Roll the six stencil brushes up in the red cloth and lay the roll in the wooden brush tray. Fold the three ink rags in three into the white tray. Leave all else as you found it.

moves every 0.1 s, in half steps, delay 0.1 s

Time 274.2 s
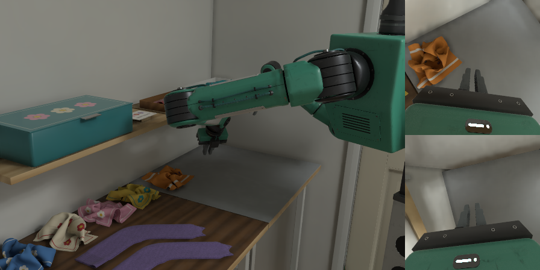C517 R558620714472592527582537457014e646616663 L507648654484584553596499529011e489573540

R499550498494500494500 L461556497500496500500
R499548496494500494500 L461554497500496500500
R501542498494500494500 L466550496502496501500
R501536498495500494500 L473538498502496501500
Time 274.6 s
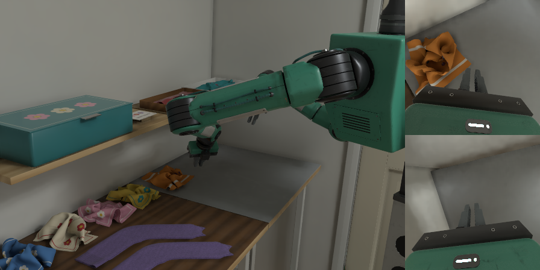C517 R558633714478595522584530455011e645617660 L498662654482583553595499533011e491580540

R501524498497502497500 L482528499
R502514499 L489516501
R502506499498500499500 L494506498
L501500498
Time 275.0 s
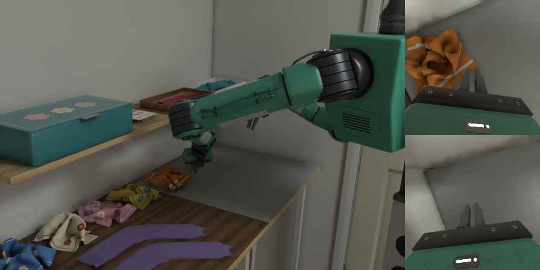C517 R558637714480596520584528453011e645618660 L494666654482583553594499533011e492582540

hold
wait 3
R502498501 L502496501
R504498501 L503496503
R504498501
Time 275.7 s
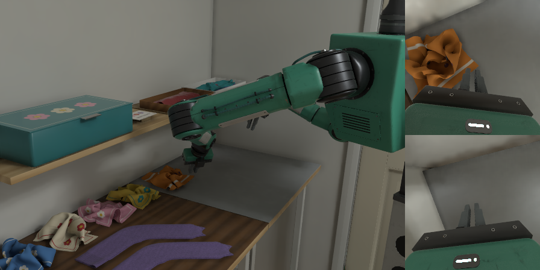C517 R558637714480596520584527453011e645617660 L494666654482583553594499533011e492582540

L502498499
hold
hold
L499500502
L497504503
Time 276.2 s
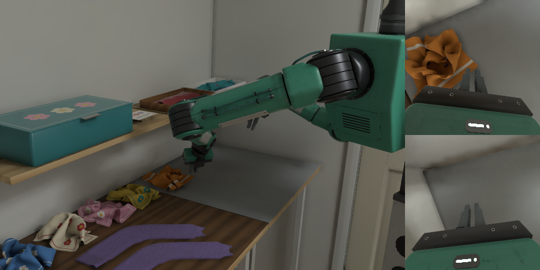C517 R558637714480596520584527453011e645617660 L494666655482583553594500533011e492582541

L495508509
L492512512499498502500
L489514515e509502526
L488516517
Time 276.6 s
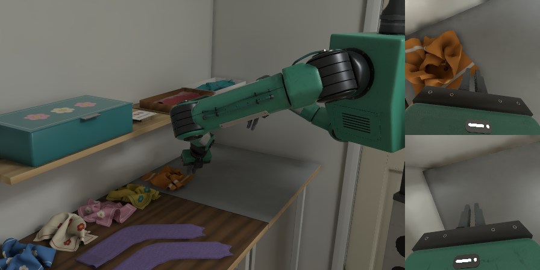C517 R558637714480596520584527453011e645617660 L492669658481583552594500534011e493583544

L487514515
L493514510
L494510505
L497506503
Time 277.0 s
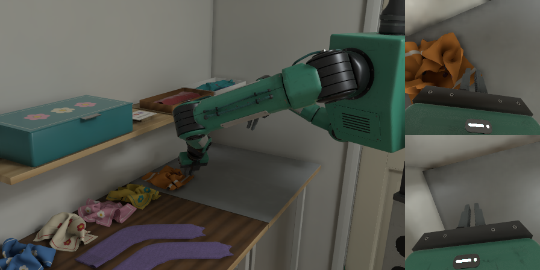C517 R558637714480596520584527453011e645617660 L490673660481583552594500534011e495584548

L499504502
L502502501
hold
hold
L504502501
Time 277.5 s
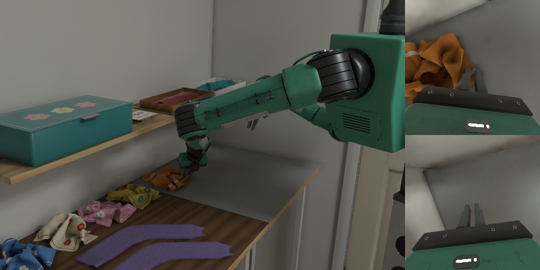C517 R558637714480596520584527453011e645617660 L490673661481583552594500534011e495585548

L508502502
L513502504
L520502504
L524502505
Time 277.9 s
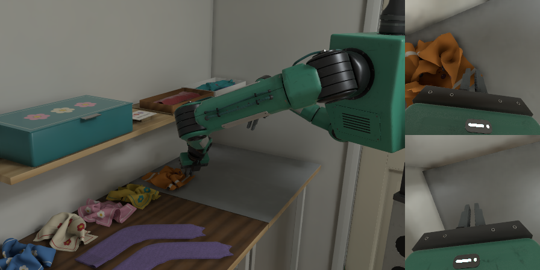C517 R558637714480596520584527453011e645617660 L491673662481583552594500534011e496585549

L527502506500500500500
L531502509
L533502510
L534502510
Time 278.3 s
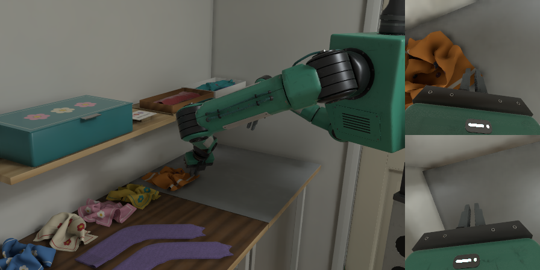C517 R558637714480596520584527453011e645617660 L496673664480583553594500534011e497586550

L536502511e511506520
L540502512e512506522
L544502513e514508521
L546502514e518510524
